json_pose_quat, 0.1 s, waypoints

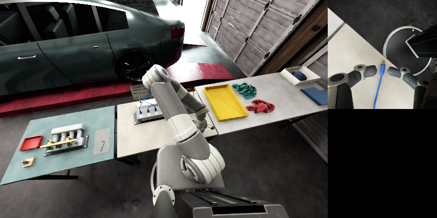R 316 -160 769, -25 -21 -95, -76 65 6, 24, tips 0 -25 158, 30 125 157, 0 23 160, -30 125 157. Base. Camera 9 155 1653, 54 -2 -84, -3 -100 0
{"arm": {"position": [0.316, -0.160, 0.769], "rotation": [0.160, 0.417, -0.894, 0.041], "gripper": 0.024, "thumb": [0.000, -0.025, 0.158], "index": [0.030, 0.125, 0.157], "middle": [0.000, 0.023, 0.160], "ring": [-0.030, 0.125, 0.157]}, "base": [0.000, 0.000, 0.000]}

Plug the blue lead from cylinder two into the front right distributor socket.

{"arm": {"position": [0.316, -0.151, 0.745], "rotation": [0.169, 0.371, -0.912, 0.032], "gripper": 0.025, "index": [0.030, 0.124, 0.156]}, "base": [0.000, 0.000, -0.001]}
